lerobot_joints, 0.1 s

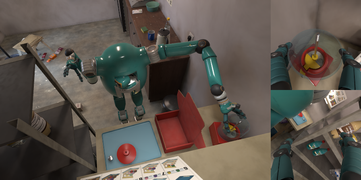R joints -13 5 144 138 147 -115 10, 1 -375 301, 97 5 -23, 22 -47 86, 126, tips 0 -75 146, 12 74 147, -12 74 147. L joints 109 91 -117 89 -128 29 -15, 629 560 239, 77 28 -57, 35 -94 2, 126, tips 0 74 145, 12 -71 146, -12 -70 146. Torso joints 472. Base. Camera 849 -73 1132, -58 11 -81, 26 97 -6
{"right_j1.pos": -12.9, "right_j2.pos": 5.0, "right_j3.pos": 144.0, "right_j4.pos": 138.2, "right_j5.pos": 146.7, "right_j6.pos": -115.1, "right_j7.pos": 10.1, "right_grip.pos": 100, "right_thumb_x.pos": 0.0, "right_thumb_y.pos": -74.9, "right_thumb_z.pos": 145.6, "right_index_x.pos": 11.5, "right_index_y.pos": 73.7, "right_index_z.pos": 146.7, "right_middle_x.pos": -11.5, "right_middle_y.pos": 73.7, "right_middle_z.pos": 146.7, "left_j1.pos": 109.3, "left_j2.pos": 91.5, "left_j3.pos": -117.2, "left_j4.pos": 88.6, "left_j5.pos": -128.3, "left_j6.pos": 28.8, "left_j7.pos": -15.0, "left_grip.pos": 100, "left_thumb_x.pos": 0.0, "left_thumb_y.pos": 73.5, "left_thumb_z.pos": 144.8, "left_index_x.pos": 11.5, "left_index_y.pos": -70.9, "left_index_z.pos": 145.8, "left_middle_x.pos": -11.5, "left_middle_y.pos": -70.3, "left_middle_z.pos": 146.3, "t1.pos": 471.7, "forward.pos": 0.0, "left.pos": 0.0, "turn_left.pos": 0.0}

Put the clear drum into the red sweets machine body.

{"right_j1.pos": -12.9, "right_j2.pos": 5.0, "right_j3.pos": 144.0, "right_j4.pos": 138.2, "right_j5.pos": 146.7, "right_j6.pos": -115.1, "right_j7.pos": 10.1, "right_grip.pos": 100, "right_thumb_x.pos": 0.0, "right_thumb_y.pos": -74.9, "right_thumb_z.pos": 145.6, "right_index_x.pos": 11.5, "right_index_y.pos": 73.6, "right_index_z.pos": 146.8, "right_middle_x.pos": -11.5, "right_middle_y.pos": 73.6, "right_middle_z.pos": 146.8, "left_j1.pos": 109.4, "left_j2.pos": 91.7, "left_j3.pos": -117.3, "left_j4.pos": 88.8, "left_j5.pos": -128.0, "left_j6.pos": 29.0, "left_j7.pos": -15.2, "left_grip.pos": 90, "left_thumb_x.pos": 0.0, "left_thumb_y.pos": 64.5, "left_thumb_z.pos": 147.3, "left_index_x.pos": 11.5, "left_index_y.pos": -63.4, "left_index_z.pos": 147.8, "left_middle_x.pos": -11.5, "left_middle_y.pos": -63.2, "left_middle_z.pos": 148.3, "t1.pos": 471.5, "forward.pos": -0.2, "left.pos": -0.1, "turn_left.pos": 0.0}
